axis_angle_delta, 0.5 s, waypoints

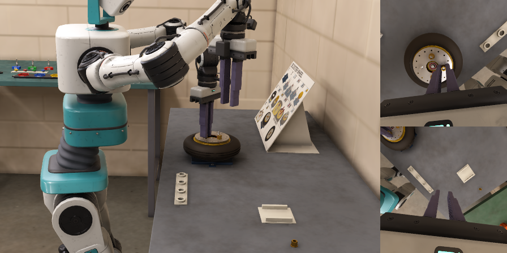R 383 -334 1152, 0 0 -100, 49 -87 0, 24. L 408 4 949, 0 0 -100, -76 -65 0, 12. Base. Camera -3 -1583 1486, 21 93 -30, 98 -21 2

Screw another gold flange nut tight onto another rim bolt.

right position: 0.0 0.0 0.0
left position: 0.0 0.0 -0.2; rotation: 0.00 0.00 1.00 12.0; gripper: 2.2
base: 0.0 0.0 0.0
